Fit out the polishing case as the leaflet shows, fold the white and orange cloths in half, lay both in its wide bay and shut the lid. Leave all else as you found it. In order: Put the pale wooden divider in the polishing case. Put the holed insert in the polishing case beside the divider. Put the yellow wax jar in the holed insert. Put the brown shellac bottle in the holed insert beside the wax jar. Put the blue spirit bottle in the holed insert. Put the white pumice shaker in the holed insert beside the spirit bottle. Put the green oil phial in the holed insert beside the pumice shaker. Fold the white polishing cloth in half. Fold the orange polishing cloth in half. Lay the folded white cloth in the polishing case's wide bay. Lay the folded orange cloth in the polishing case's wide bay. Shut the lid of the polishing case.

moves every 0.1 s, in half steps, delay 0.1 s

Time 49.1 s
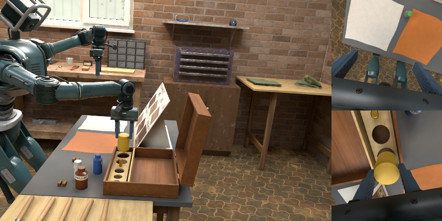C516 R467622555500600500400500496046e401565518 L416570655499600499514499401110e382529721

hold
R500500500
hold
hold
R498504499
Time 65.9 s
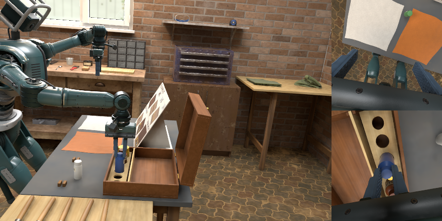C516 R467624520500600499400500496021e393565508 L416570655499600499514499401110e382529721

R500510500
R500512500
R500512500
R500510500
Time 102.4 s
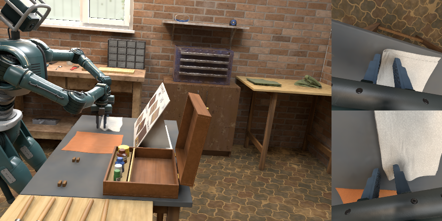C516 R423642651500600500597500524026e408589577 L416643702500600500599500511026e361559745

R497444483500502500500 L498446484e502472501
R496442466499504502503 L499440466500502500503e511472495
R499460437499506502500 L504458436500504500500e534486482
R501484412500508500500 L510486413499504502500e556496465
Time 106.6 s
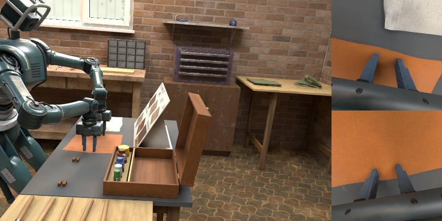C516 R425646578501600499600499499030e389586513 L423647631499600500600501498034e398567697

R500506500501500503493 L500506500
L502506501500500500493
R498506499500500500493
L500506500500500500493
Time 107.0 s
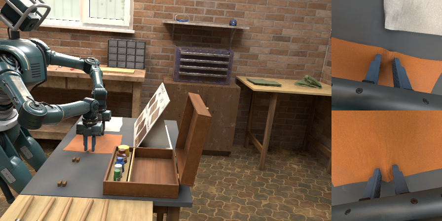C516 R425646579500600499600500499019e389586513 L424647630499600500600501498022e398567697

R498506499500500500493
L499506502500500500494
R500508500499500502497
L499506502500500500497
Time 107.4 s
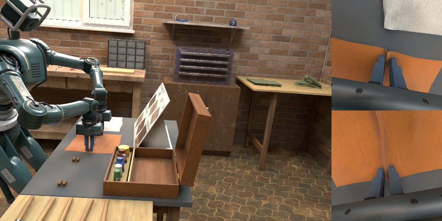C516 R425646579501600499600499499007e389586513 L424647630500600500600500498010e398567697

R498506499502500501497
L499508502502500501497
R501506498
hold
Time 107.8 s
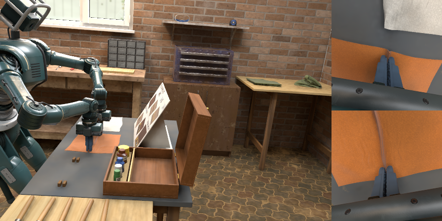C516 R424646579500600500600500499003e388586512 L424647630500600500600500498002e398567697

R501506498500500500497 L499506502
hold
L499506502499500502504
R501506498499502502504
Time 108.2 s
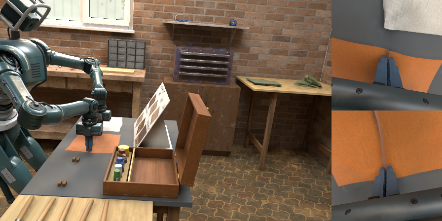C516 R424646579500600500600500500002e388586512 L424647630500600500600500498002e398567697

hold
R501506498500500500500
hold
hold
R501498498500500500490 L499500502502498501490
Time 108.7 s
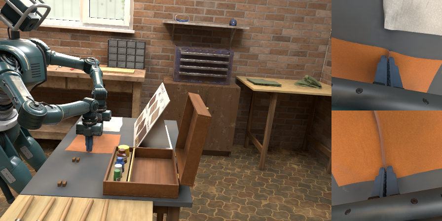C516 R424646579500600500600500499003e389586513 L424647630500600499600500498003e398567697

R501490498 L499492502
R507482500 L504480501
R514472500500498500500 L512470501500498500500
R528458502500496500500 L522458503500494500500
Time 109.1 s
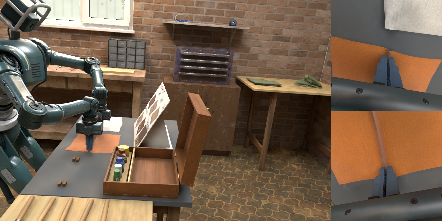C516 R425644579500600500600500499002e389585513 L424644631499600500600501499002e398565697

R541444503500496500500 L531446504502494501500
R548434503500494500500 L537436503502494501500
R551434503500492500500 L538434501500494500500
R553438504498492499500 L539436502500492500500
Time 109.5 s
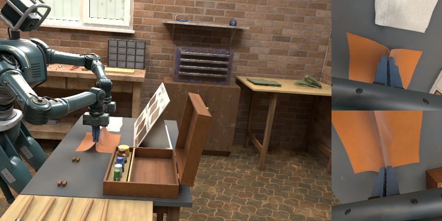C516 R435631579500600500600500504002e395580516 L431631631499600500600501504002e399558696

R558442507498492499500 L542442506500490500500
R563454513500490500500 L544454510500490500500
R566464517500488500500 L546464514501488498500
R569470519500488500500 L547470517501488498500
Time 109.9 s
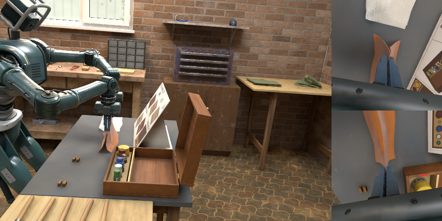C516 R448619581500600500599500511002e403576524 L441620633499600500599501511002e399554694

R571474520500488500500 L547472517500488500500
R571476520499486497500 L547476517500486500500
R563484518499486497500 L541486515500486500500
R524518507500490500500 L507518504500490500500
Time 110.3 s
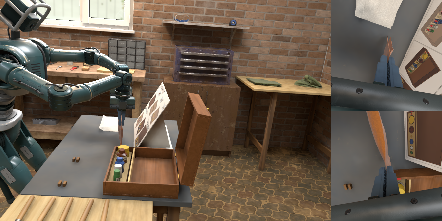C516 R463613586499600499598501521002e410571536 L451614637499600500598501521002e400552690

R482552495 L471552493
R456568487501498498500 L452568490501498498500
R448566487 L447564486
R448558487 L450558488
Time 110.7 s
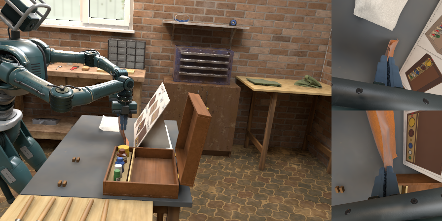C516 R457626585500600500597500524002e405578530 L443626635499600501597501525002e399558694

R451550487 L452550490
R453544488 L452544490
R452542490 L453542488
R450542488 L453542488
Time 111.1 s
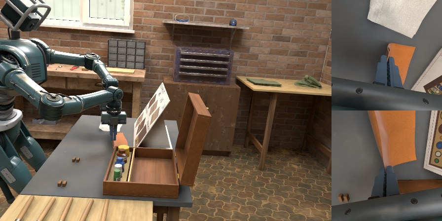C516 R448635582500600500597500524002e399582523 L434636633499600501597501525002e398562696

R453540488 L453540488
R459534490 L459534490
R468526491 L467526492
R482514495 L481514497
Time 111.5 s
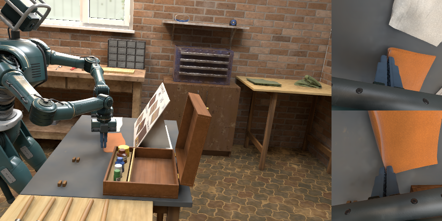C516 R438644579500600500597500524002e394585518 L424644630499600501597501525002e398566696

hold
hold
hold
R500500500500500500524 L500500500500500500524
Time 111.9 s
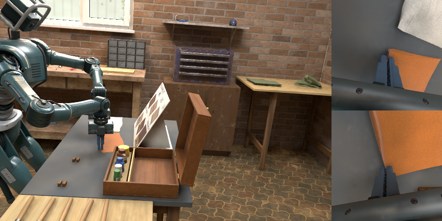C516 R437644579500600500597500524004e394585517 L423645630499600501597501525002e398566697

hold
hold
hold
hold
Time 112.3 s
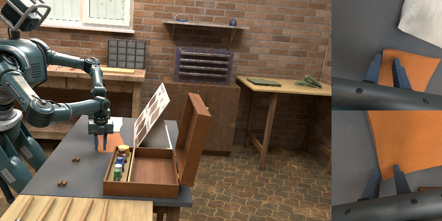C516 R437644579500600500597500524026e394585517 L423645630499600501597501525026e398566697

hold
R500490500 L500490500
R498470499 L498470499
R494450508 L496450507
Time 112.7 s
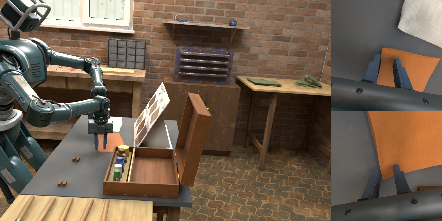C516 R437641579500600500597500524026e394584517 L423642630499600501597501525026e398565697

R491440525 L492440523
R486450551 L491450549500502500500
R482474577499502502500e539500550 L491474578499504502500e474472572
R481492593499504502500 L489492596499506502500
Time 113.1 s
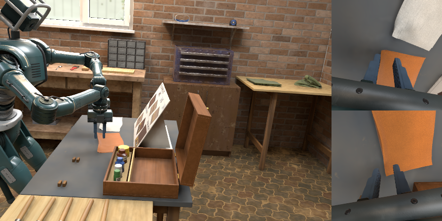C516 R434631590500600500597500524026e399583523 L421632640499600500597501523026e395558708

R481498598 L490496602500506500500
R478498598500502500500 L489496600500506500500
R480496599 L490496599502506501500
R481496598500504500500 L490496599502506501500
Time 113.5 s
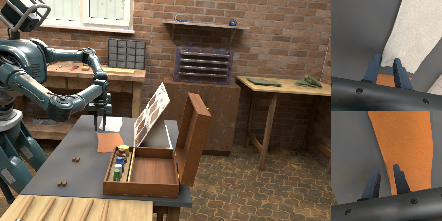C516 R429630612500600499598500522026e407586541 L418631663499600500598501519026e384556726

R480496595 L490496599500506500500
R479498597501502498500 L491496600500506500500
R481496598501502498500 L490496599e434490552
R483496594500504500500 L489496596502504501500e439492546
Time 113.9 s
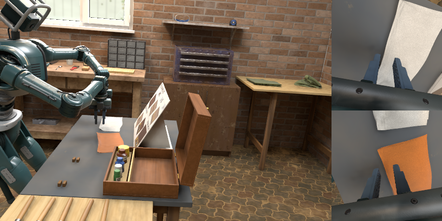C516 R424629636500600499598500519026e410587561 L416630688499600500599501514026e369554740

R484496585 L490496587502506501500e445496536
R484498571 L493498572e452496528
R489498553 L495500554500502500500
R493498532503502499500 L498498532500502500500
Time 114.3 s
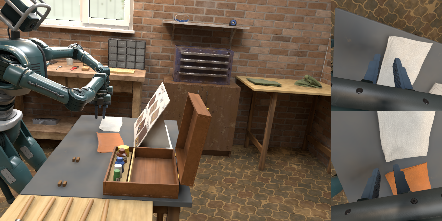C516 R421629650500600499598500518026e410585576 L414629701499600500599501512026e358554747

L499498512
R500500500500500500500
hold
hold
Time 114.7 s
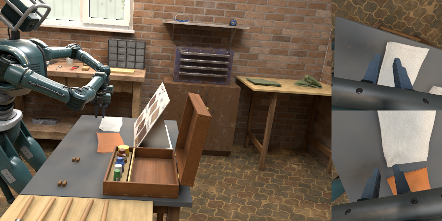C516 R421629651500600499598500518026e410585578 L414629703499600500599501511026e357554747

R503516499 L502516501
R506532499 L503534499
R507542500 L504546498
R507546500 L503550499
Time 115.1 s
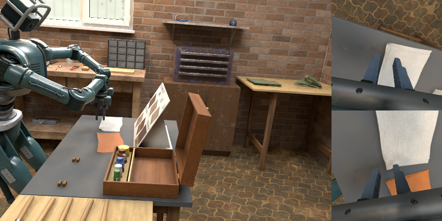C516 R422635651500600499598500518026e409587577 L415636703499600500599501511026e359556746

R504542501 L502544501
R503536499 L503536499
R501532498 L501532498
R500526500 L500528500
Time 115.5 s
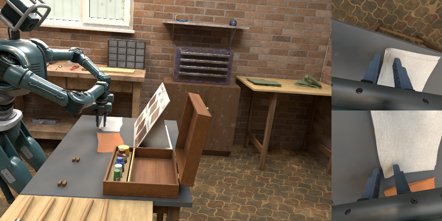C516 R423643651500600499598500518026e407591577 L415644702499600500599501511026e361560745

R500516500 L500516500
L500504500
hold
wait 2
R500502500 L500502500
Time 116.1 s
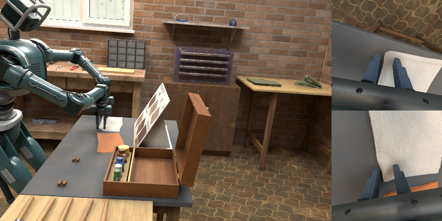C516 R423645651500600499598500518026e407591577 L415646703499600500599501511026e361561745

R500504500 L500504500
R500506500 L500506500
R500506500 L500506500
R500506500
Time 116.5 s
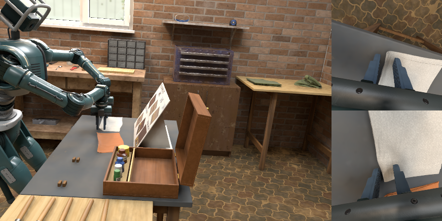C516 R423646651500600499598500518026e406592577 L415647703499600500599501511026e362561745

R500506500500500500493 L500506500500500500493
R503506499 L502506501
R503506499499500502493 L504504501
R506506499 L503506499499500502493
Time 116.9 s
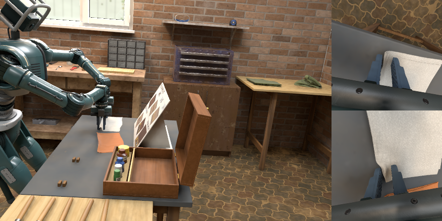C516 R423646651501600499598499518014e407592578 L416647703500600500599500511015e362561745

R507506500501500503495 L506506502
R509506501 L506504502499500502496
R509504501500500500497 L508506503
L506506502500500500497
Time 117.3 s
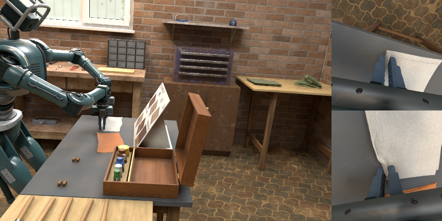C516 R424646651500600500598500518006e407591578 L417647703499600500599501511008e362561744

R506506499498500499497
L504504501500500500497
R504506498500500500500
hold
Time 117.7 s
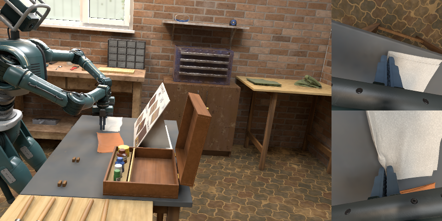C516 R424646651500600500598500518003e407591578 L417647703499600500599501511002e363561744

L502504501
R503506499498500499504
L502506501500500500504
hold
hold
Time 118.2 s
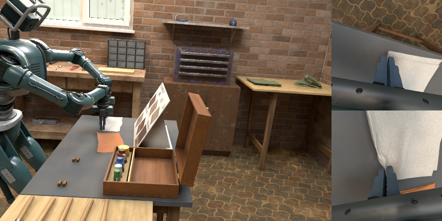C516 R424646651500600500598500518003e407591578 L417647703499600500599501511003e363561744

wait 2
R504496498500502500490 L502496501499500502490
R506484499 L504484501
R512468501499500502500 L512468501
R518454502 L518454502
R524438504 L524438504
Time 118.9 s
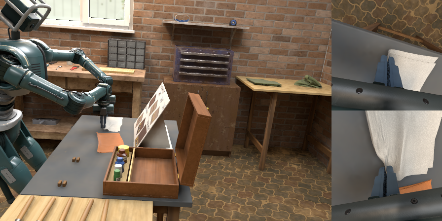C516 R426641651500600499598500518003e408588579 L419642703499600500599501511002e363559744

R529426503 L531426504
R532420502 L532422502
R531422497 L529422495
R520428473 L519426472
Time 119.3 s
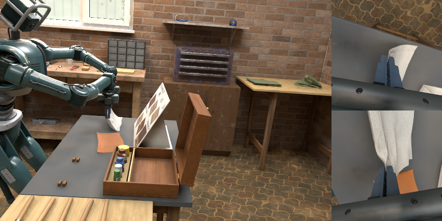C516 R433625652499600500598501518003e412579580 L425626703499600499599501511002e365553743

R506434447500502500500 L508434445e524466482
R495442425e515478426 L495442425500498500500
R488450410500502500500e517458406 L485450411
R484454405e512442395 L481454406
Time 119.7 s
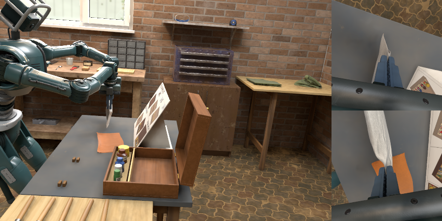C516 R434610639500600500599500517003e415572565 L426611690499600500599501512002e371546738

R481456406499502502500e503440401 L483456407500498500500
R481456406e493440402 L484454405
R483456407499502502500e484444405 L481456406499498502500
R484458412e478450414 L484456412
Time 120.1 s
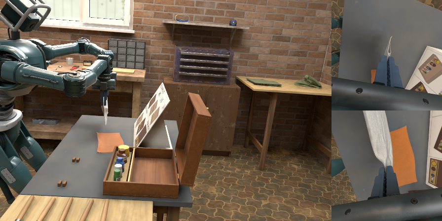C516 R430599615501600500599499515003e414559543 L422600667499600500599501513002e380540729

R485462421499502502500e473456425 L484462422498498499500
R489470437e475462443 L488470439
R493478457499502502500e480474458 L493478457
R495492478e491494482 L497492479
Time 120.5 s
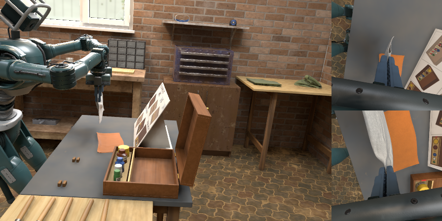C516 R427593602500600500599500514003e409551529 L419593654499600500599501514002e385536720

Re498498496
L500500500
hold
hold
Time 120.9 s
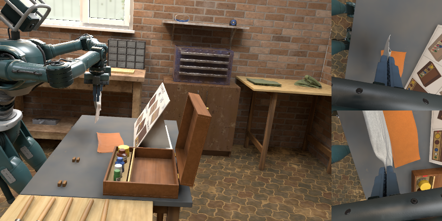C516 R427592600500600499599500514003e409551529 L419593652499600499599501514002e386536720

hold
hold
hold
hold
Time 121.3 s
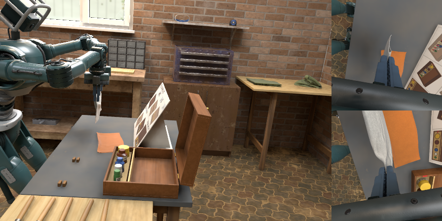C516 R427592600500600499599500514003e409551529 L419592652499600499599501514002e386536720

hold
hold
hold
hold
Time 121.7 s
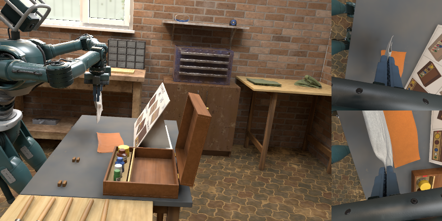C516 R427592600500600499599500514003e409551529 L419593652499600499599501514002e386536720

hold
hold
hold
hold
